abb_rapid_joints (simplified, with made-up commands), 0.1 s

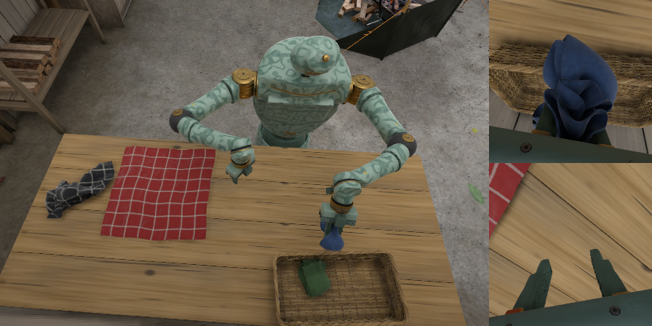R joints 108 50 -75 113 144 -132 62, 502 -228 910, 1 -1 -100, -77 64 -1, 50. L joints 116 23 -88 79 96 -91 82, 723 103 940, 56 -4 -83, 7 100 0, 23. Torso joints 159. Base. Camera 978 -192 1900, -48 -2 -88, -6 100 1
T_ROB_R: MoveAbsJ [108.4,50.1,-74.7,113.2,144.4,-132.0,61.6], v10, fine, tool0;
T_ROB_R: g_MoveTo 49.8;
T_ROB_L: MoveAbsJ [116.1,22.5,-88.0,78.9,95.9,-90.7,81.5], v10, fine, tool0;
T_ROB_L: g_MoveTo 23.1;
Set_torso [158.8];
Set_base [0.0,0.0,0.0];

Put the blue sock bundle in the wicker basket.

T_ROB_L: MoveAbsJ [114.6,21.1,-86.8,71.2,93.1,-87.7,75.8], v400, fine, tool0;
T_ROB_L: g_MoveTo 22.1;
Set_base [-0.1,0.0,0.0];
